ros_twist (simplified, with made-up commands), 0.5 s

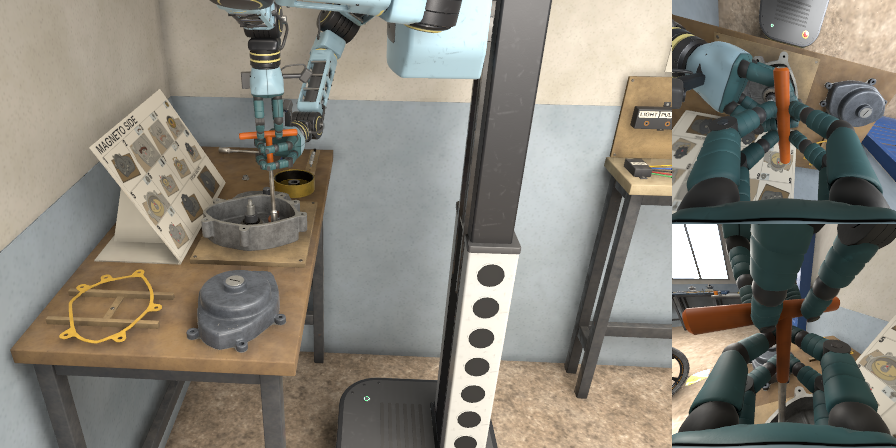R 368 26 1059, 27 96 0, 96 -27 1, 0, tips 19 -4 130, 19 6 130, -19 5 131, -19 -5 131. L 362 13 1113, 0 0 -100, -21 98 0, 8, tips 19 11 130, 19 -14 131, -19 -12 131, -19 13 130. Base. Camera 157 1164 1520, 5 -88 -47, -100 -6 0

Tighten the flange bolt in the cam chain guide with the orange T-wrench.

right_twist: {linear: {x: 0.000, y: 0.000, z: 0.000}, angular: {x: 0.00, y: 0.00, z: 0.00}}
right_gripper: {position: 0.000}
right_thumb: {thumb_x: 0.000, thumb_y: 0.000, thumb_z: 0.000}
right_index: {index_x: 0.000, index_y: 0.000, index_z: 0.000}
right_middle: {middle_x: 0.000, middle_y: 0.000, middle_z: 0.000}
right_ring: {ring_x: 0.000, ring_y: 0.000, ring_z: 0.000}
left_twist: {linear: {x: 0.000, y: 0.001, z: 0.002}, angular: {x: 0.00, y: 0.00, z: 0.00}}
left_gripper: {position: 0.042}
left_thumb: {thumb_x: 0.000, thumb_y: 0.052, thumb_z: 0.007}
left_index: {index_x: 0.000, index_y: -0.059, index_z: 0.012}
left_middle: {middle_x: 0.000, middle_y: -0.059, middle_z: 0.011}
left_ring: {ring_x: 0.000, ring_y: 0.056, ring_z: 0.011}
cmd_vel: {linear: {x: 0.000, y: 0.000}, angular: {z: 0.000}}
